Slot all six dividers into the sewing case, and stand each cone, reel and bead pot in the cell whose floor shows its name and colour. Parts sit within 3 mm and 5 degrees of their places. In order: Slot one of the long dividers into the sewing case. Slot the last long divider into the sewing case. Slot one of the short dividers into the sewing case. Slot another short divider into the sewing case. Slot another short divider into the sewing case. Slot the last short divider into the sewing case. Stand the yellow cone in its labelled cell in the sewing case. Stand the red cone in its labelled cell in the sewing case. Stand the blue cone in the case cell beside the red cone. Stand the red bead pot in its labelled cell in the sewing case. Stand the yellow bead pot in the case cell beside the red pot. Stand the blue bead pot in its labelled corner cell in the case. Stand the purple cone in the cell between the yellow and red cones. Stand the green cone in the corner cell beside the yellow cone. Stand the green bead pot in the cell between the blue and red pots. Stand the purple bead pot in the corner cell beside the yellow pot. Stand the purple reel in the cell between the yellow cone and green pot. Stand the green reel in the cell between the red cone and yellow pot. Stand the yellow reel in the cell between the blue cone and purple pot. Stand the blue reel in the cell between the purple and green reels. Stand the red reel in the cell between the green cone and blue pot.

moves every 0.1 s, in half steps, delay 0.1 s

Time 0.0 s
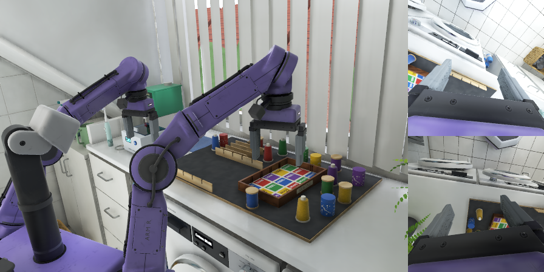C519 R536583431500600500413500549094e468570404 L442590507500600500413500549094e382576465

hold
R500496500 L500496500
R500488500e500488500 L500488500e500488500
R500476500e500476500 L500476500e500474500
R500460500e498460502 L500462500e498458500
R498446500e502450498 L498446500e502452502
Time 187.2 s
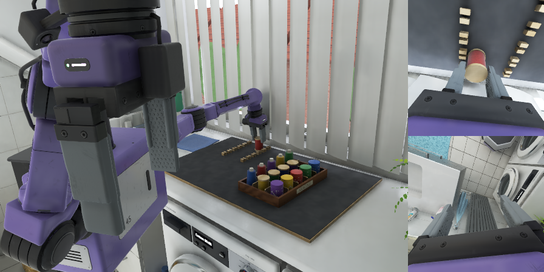C519 R482536315500600500532500595094e443523376 L555642622513599511435500576042e482592564

L500496498500500500490
L500474498500500500490
L502448496500502500500
L507422482500506500500
L514406467500510500500
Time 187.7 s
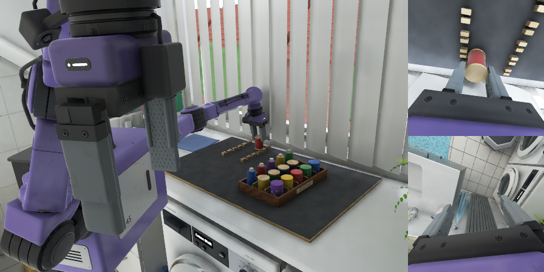C519 R482536315500600500532500595094e443523376 L556638622513599511436500577042e483591564

L524406441500518500500
L533414420500526500500
L544430396500534500500
L551446379500538500500
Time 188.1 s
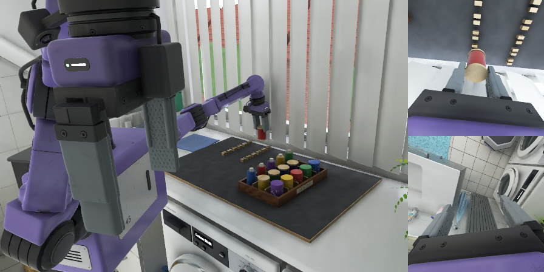C519 R482536315500600500532500595094e443523376 L559624613515598510444500583042e482590564

L556462367500542500500
L559476359498544502500
L559488355498546502500
L561494353498546502500
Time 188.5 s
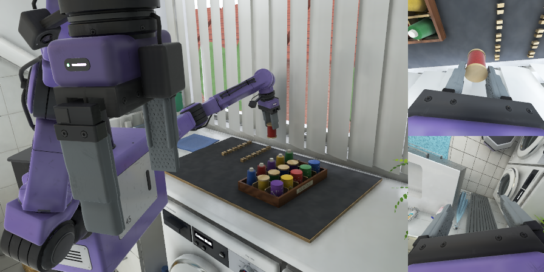C519 R482536315500600500532500595094e443523376 L568617593516598507464499593042e484588563

L561500353498546500500
L561502353498546500500
L559510357498546500500
L554518365498544500500
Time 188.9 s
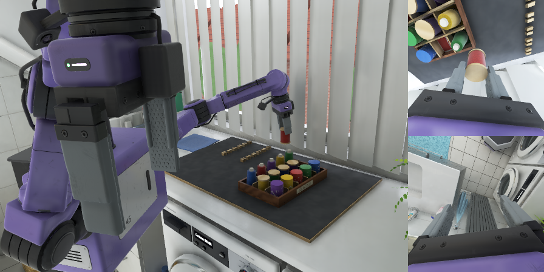C519 R482536315500600500532500595094e443523376 L578617570517598503488499599041e489584561

L543532388498536500500
L531544418498526500500
L519552451
L509552477
